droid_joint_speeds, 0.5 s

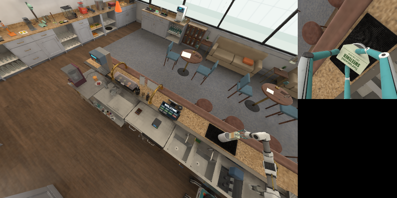R joints 89 86 -48 56 -130 107 37, 368 -855 314, 6 -33 -94, -16 93 -34, 53, tips 0 -33 199, 29 17 199, -29 16 200. Torso joints 519. Base. Camera 1338 229 1662, 24 -49 -84, -82 -57 9

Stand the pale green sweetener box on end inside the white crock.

[-0.28, 0.08, -0.12, 0.05, 0.29, -0.28, 0.17, 0.78, 0.000, 0.000, 0.000, 0.000, 0.000, 0.000, 0.001, 0.000, -0.002, 0.000, 0.001, 0.000, 0.000]
